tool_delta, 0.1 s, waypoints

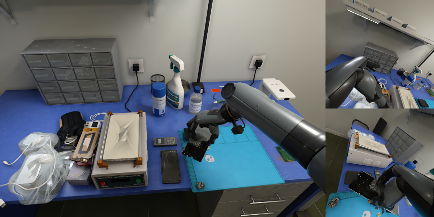R 142 518 433, -4 100 -7, -85 0 52, 41, tips 18 20 123, 25 66 123, 6 89 125, -13 42 57. L -480 267 366, 80 54 27, 35 -5 -93, 96, tips 17 13 122, 29 -106 124, 6 -107 125, -18 -107 121. Camera 659, 0 66 75, 100 -1 0

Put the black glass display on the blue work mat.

R457423542498500521486t501512498i500500500m500488498r500500500 L500500500
